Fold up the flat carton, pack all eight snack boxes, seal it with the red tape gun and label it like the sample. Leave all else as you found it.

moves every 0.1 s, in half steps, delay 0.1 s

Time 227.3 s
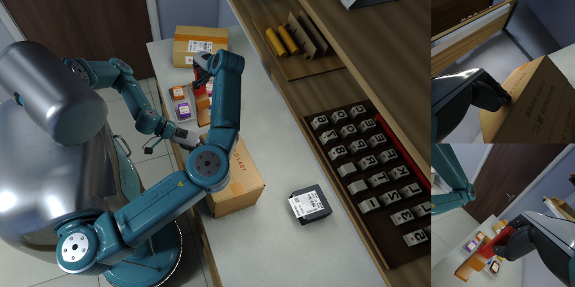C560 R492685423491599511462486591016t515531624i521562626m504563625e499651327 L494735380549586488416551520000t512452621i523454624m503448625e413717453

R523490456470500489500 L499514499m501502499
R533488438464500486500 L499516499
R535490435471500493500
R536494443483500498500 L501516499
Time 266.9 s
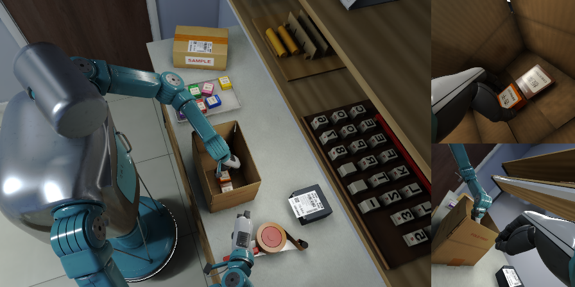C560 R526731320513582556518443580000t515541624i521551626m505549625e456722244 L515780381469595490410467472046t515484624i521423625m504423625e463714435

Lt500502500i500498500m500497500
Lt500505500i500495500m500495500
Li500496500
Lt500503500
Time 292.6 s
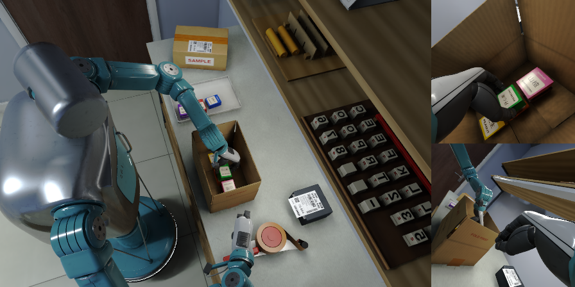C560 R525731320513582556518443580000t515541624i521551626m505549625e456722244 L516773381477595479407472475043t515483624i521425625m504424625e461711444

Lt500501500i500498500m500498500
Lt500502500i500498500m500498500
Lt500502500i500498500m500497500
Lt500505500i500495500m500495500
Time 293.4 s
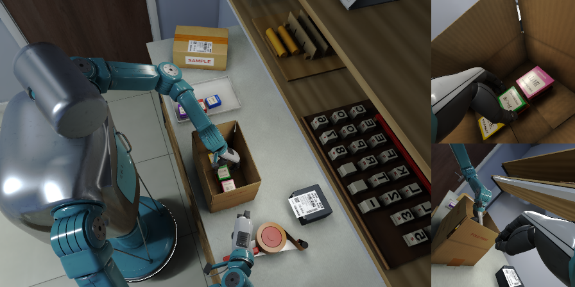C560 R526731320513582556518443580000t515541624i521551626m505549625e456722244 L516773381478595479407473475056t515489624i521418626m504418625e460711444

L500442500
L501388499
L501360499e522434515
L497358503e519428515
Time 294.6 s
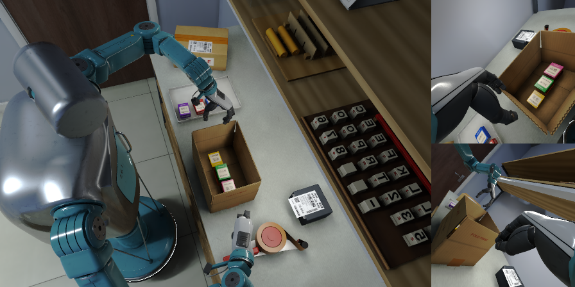C560 R525731321513582556518443580000t515541624i521551626m505549625e456722244 L504732420481597488402481506057t515489624i521418626m504418625e438691478

L493546615505558486500
L501552606505560486500
L503556600505562483500
L503556600505562483500
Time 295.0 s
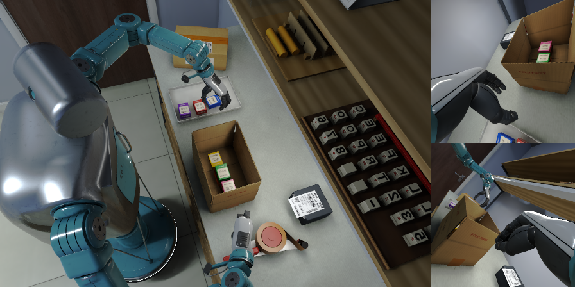C560 R526731320513582556518443580000t515541624i521551626m505549625e456722244 L504742443489599497412491546057t515489624i521418626m504418625e423692485

L500556600505562483500
L502556599505562483500
L502554596506560484500
L503556589506556484500
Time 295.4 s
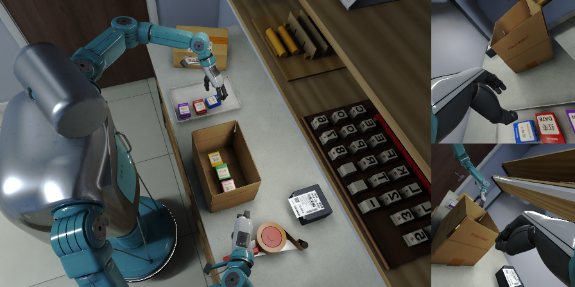C560 R525731321513582556518443580000t515541624i521551626m505549625e456722244 L505754464501600502439499579057t515489624i521418626m504418625e422697484

L502564566505542488500
L500574541504528493500
L501570520
L500556508e515516487
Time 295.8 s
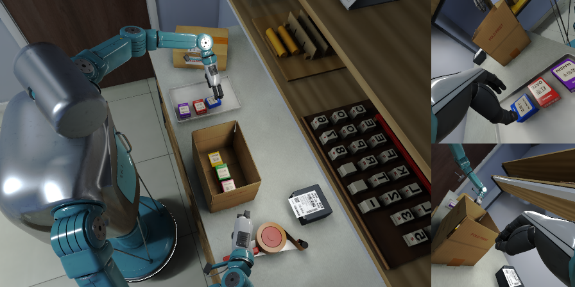C560 R526731321513582556518443580000t515541624i521551626m505549625e456722244 L505768474507600503458501591057t515489624i521418626m504418625e428703480

L499532501
L500510500501500499500
hold
hold
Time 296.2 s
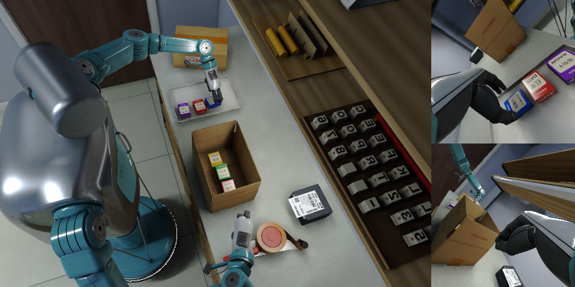C560 R526731320513582556518443580000t515541624i521551626m505549625e456722244 L505772475508600504458500591057t515489624i521418626m504418625e429704479

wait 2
L501520499
L501538499500498500500
L500542497
L501534499t500497500i500503500m501503500
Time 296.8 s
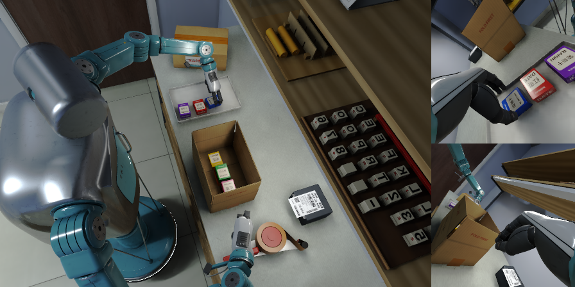C560 R526731320513582556518443580000t515541624i521551626m505549625e456722244 L505777474508600504457500590057t515489624i521418626m504418625e430707477

L500524500t500495500i500505500m501505500
L501514499t500495500
L500508500t500495500i500505500m500505500
Lt500496500i500505500m500505500
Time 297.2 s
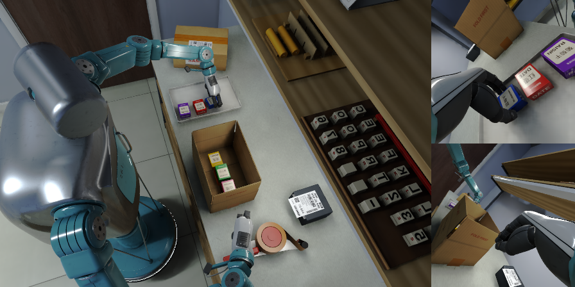C560 R526731321513582556518443580000t515541624i521551626m505549625e456722244 L505781474508600504457500590048t515485624i521422626m504422625e432709475

L500502500t500496500i500505500m500505500
Lt500498500i500502500m500500499
Lt500493499i500503499m500500499
Lt501489498i500505499m500501499
Lm500503500
Lt501489499i500507499m500505500
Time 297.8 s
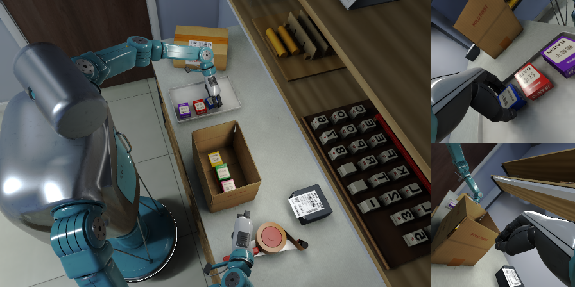C560 R525731321513582556518443580000t515541624i521551626m505549625e456722244 L505782474508600504457500590044t515483624i521424625m504423625e432709475

L500492500i500508499
L500444497500498500500
L501394490501492501500m500504499
L498380463503474506500
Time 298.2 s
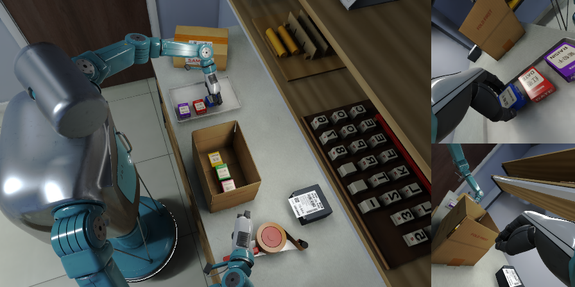C560 R526731321513582556518443580000t515541624i521551626m505549625e456722244 L505771474507600504455499589043t515483625i521425625m504425625e428704480

L497396432503458508500e452442538
L496414412503446511500
L496424404502440513500
L495428401502438513500
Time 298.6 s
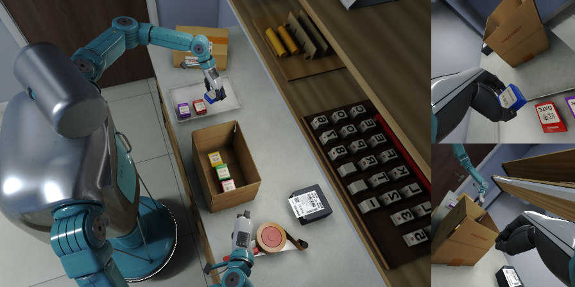C560 R525731321513582556518443580000t515541624i521551626m505549625e456722244 L504752457497600509427492567043t515483625i521425625m504425625e420694485

L497426400503436511500
L497426400503436511500
L498426398502434513500
L502430397503434514500
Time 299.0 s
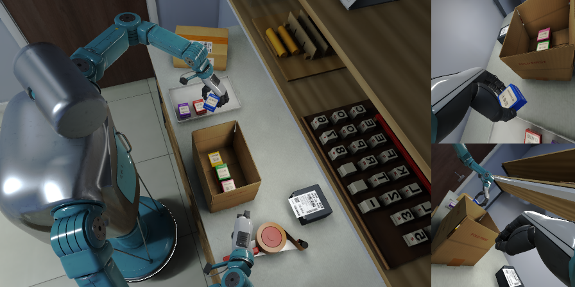C560 R525731321513582556518443580000t515541624i521551626m505549625e456722244 L503736437485599508405483528043t515483625i521425625m504425625e429690483

L509438389505436513500
L519458379503440511500e624482415
L530480373503446511500e622488392
L534520385503458508500e598504392
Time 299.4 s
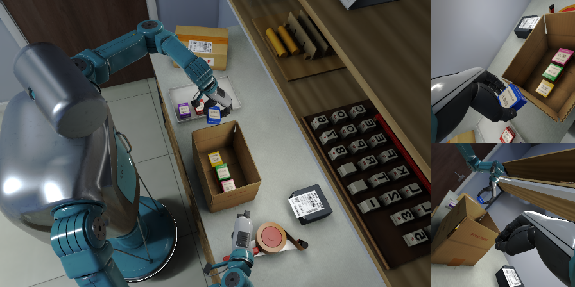C560 R526731321513582555518443580000t515541624i521551626m505549625e456722244 L506727412474597503404475485043t515483625i521425625m504425625e454687466

L532564402503468506500
L520604440502480504500
L507626474
L500630497
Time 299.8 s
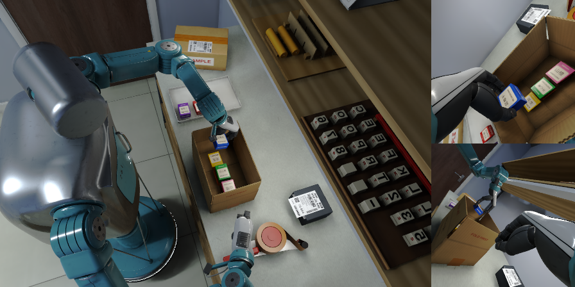C560 R526731320513582556518443580000t515541624i521551626m505549625e456722244 L511745397470595500409472470043t515483625i521425625m504425625e462696452

L499620501499500499500e486552495
L499598501
L499578501
L499556501
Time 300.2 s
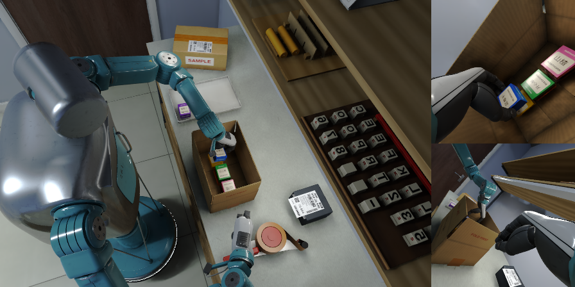C560 R526731320513582556518443580000t515541624i521551626m505549625e456722244 L511767398471596500409472470043t515483625i521425625m504425625e460706450

L499538501t500491498i499505499m500503499
L500522500t500496500i500502500m500501500
Lt500501500i500499500m500499500
Lt500501500m500499500
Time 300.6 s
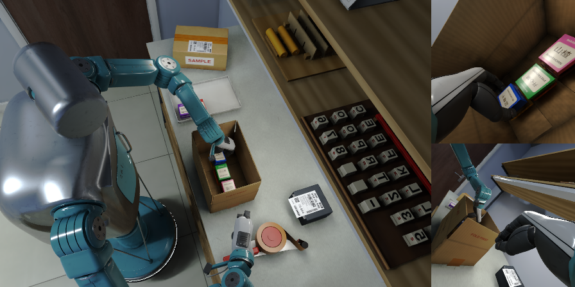C560 R526731320513582556518443580000t515541624i521551626m505549625e456722244 L510772398471596500409472470045t515484625i521425626m504424625e459708450

Lt500502500i500498500m500498500
Lt500502500i500498500m500498500
Lt500504500i500495500m500495500
Lt500504500i500494500m500495500
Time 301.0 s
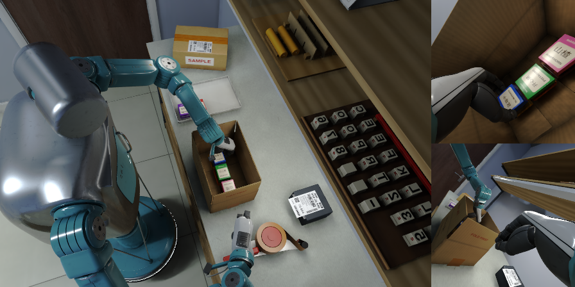C560 R526731320513582556518443580000t515541624i521551626m505549625e456722244 L510772398471596499409472470050t515487625i521422626m504421625e459708450

Lt500503500i500496500
Lt500501500
L500496500
L500454500
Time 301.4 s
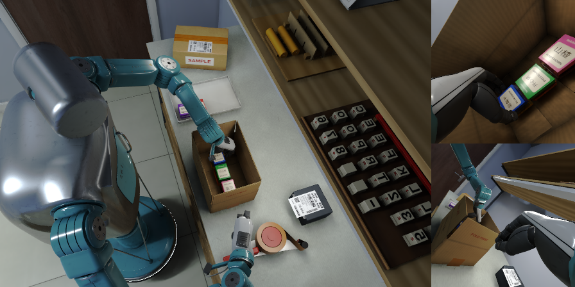C560 R526731320513582556518443580000t515541624i521551626m505549625e456722244 L510772398471596499409472470057t515489625i521418626m504418625e459708450

L500400500e515452513
L500368500e519436515
L499364501e517434511
L495370517500500500500
